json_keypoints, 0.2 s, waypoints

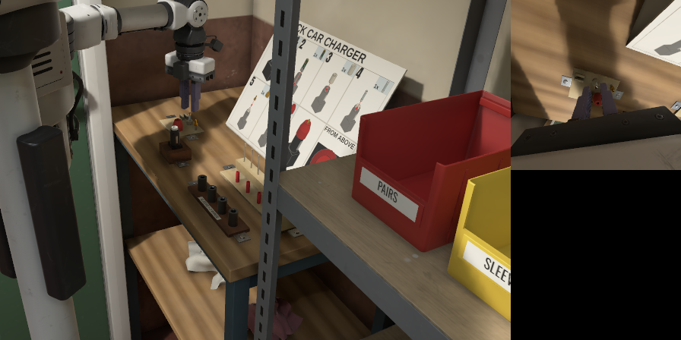R 864 173 907, -2 0 -100, -4 -100 0, 18. Base. Camera -182 -533 1447, 78 39 -49, 47 -88 5
{"arm": {"points": [866.2, 173.0, 1027.0, 865.0, 191.9, 906.9, 863.5, 153.6, 907.1]}, "base": [0.0, 0.0, 0.000]}

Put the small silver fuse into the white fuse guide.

{"arm": {"points": [869.2, 172.4, 1013.0, 867.7, 191.1, 892.9, 866.3, 152.7, 893.1]}, "base": [-0.6, -0.3, 0.000]}
